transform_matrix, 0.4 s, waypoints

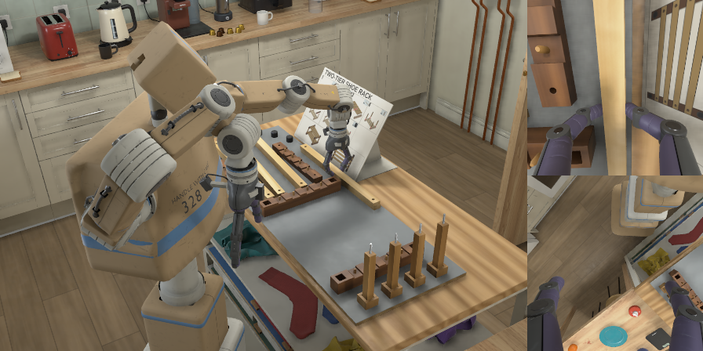R 283 -200 410, 0 0 -100, 0 100 0, 126, tips 0 -74 146, 0 74 147. L 306 685 40, 0 0 -100, 71 71 0, 22, tips 0 18 146, 0 -20 146. Base. Camera 629 -1106 1161, -27 80 -53, 96 29 -5
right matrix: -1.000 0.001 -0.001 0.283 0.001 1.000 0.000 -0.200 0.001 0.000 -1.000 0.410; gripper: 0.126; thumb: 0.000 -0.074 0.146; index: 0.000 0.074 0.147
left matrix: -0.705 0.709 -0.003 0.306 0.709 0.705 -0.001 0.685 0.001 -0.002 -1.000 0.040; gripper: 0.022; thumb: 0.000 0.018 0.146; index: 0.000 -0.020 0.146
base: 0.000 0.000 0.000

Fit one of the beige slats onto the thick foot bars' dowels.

right matrix: -1.000 0.001 -0.001 0.284 0.001 1.000 0.001 -0.200 0.001 0.001 -1.000 0.410
left matrix: -0.705 0.709 -0.002 0.306 0.709 0.705 -0.001 0.680 0.001 -0.002 -1.000 0.056; gripper: 0.006; thumb: 0.000 -0.015 0.128; index: 0.000 0.026 0.116
